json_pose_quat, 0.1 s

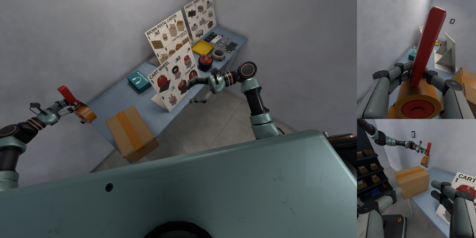R 446 -137 357, 0 94 -33, 100 0 -1, 61, tips 0 -40 146, 12 38 146, -12 38 147. L 569 460 265, 75 -59 -29, -58 -80 14, 17, tips 0 17 145, 12 -14 145, -12 -19 146. Base. Camera 115 -17 814, 42 -8 -90, -19 -98 0
{"right": {"position": [0.446, -0.137, 0.357], "rotation": [0.409, -0.580, -0.576, -0.407], "gripper": 0.061, "thumb": [0.000, -0.040, 0.146], "index": [0.012, 0.038, 0.146], "middle": [-0.012, 0.038, 0.147]}, "left": {"position": [0.569, 0.460, 0.265], "rotation": [0.237, 0.777, -0.206, 0.545], "gripper": 0.017, "thumb": [0.000, 0.017, 0.145], "index": [0.012, -0.014, 0.145], "middle": [-0.012, -0.019, 0.146]}, "base": [0.000, 0.000, 0.000]}

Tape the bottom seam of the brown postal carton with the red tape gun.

{"right": {"position": [0.445, -0.135, 0.358], "rotation": [0.407, -0.580, -0.577, -0.406], "gripper": 0.060, "thumb": [0.000, -0.039, 0.146], "index": [0.012, 0.038, 0.147]}, "left": {"position": [0.568, 0.462, 0.266], "rotation": [0.238, 0.778, -0.205, 0.545], "gripper": 0.002, "thumb": [0.000, -0.003, 0.136], "index": [0.012, -0.005, 0.142], "middle": [-0.012, 0.004, 0.135]}, "base": [0.001, -0.010, -0.004]}
